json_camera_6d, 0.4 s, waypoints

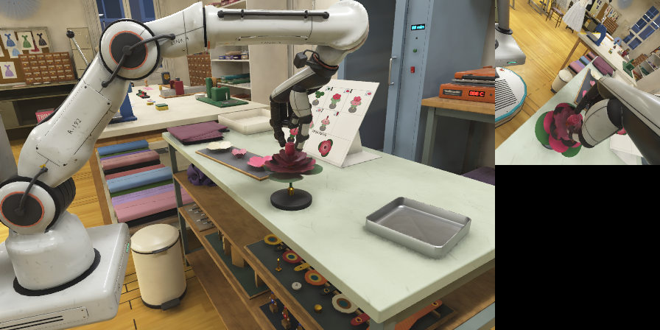R 109 -59 820, 5 94 34, -61 -24 75, 18, tips 21 39 176, 22 94 178, 9 62 104, -14 57 94, -30 56 85. Base. Camera 398, -6 -94 -34
{"arm": {"position": [0.109, -0.059, 0.820], "rotation": [-0.791, 0.245, -0.561, -0.610, -0.243, 0.754], "gripper": 0.018, "thumb": [0.021, 0.039, 0.176], "index": [0.022, 0.094, 0.178], "middle": [0.009, 0.062, 0.104], "ring": [-0.014, 0.057, 0.094], "little": [-0.030, 0.056, 0.085]}, "base": [0.000, 0.000, 0.000]}

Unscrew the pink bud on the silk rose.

{"arm": {"position": [0.109, -0.058, 0.820], "rotation": [-0.978, 0.117, -0.175, -0.205, -0.327, 0.923], "gripper": 0.017, "thumb": [0.022, 0.039, 0.176], "index": [0.022, 0.094, 0.178], "middle": [0.009, 0.062, 0.106], "ring": [-0.014, 0.057, 0.094], "little": [-0.030, 0.055, 0.085]}, "base": [0.000, 0.000, 0.000]}
